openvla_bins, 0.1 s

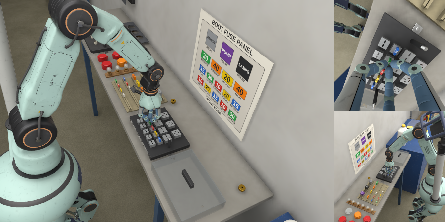R -72 32 1125, -6 72 69, 90 -26 35, 7, tips 0 -12 147, 10 6 147, -9 5 147. Base. Camera 1753, 7 -72 -69

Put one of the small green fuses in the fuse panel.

128 128 128 128 128 128 1 128 130 128 127 127 128 129 127 128 128 128 128
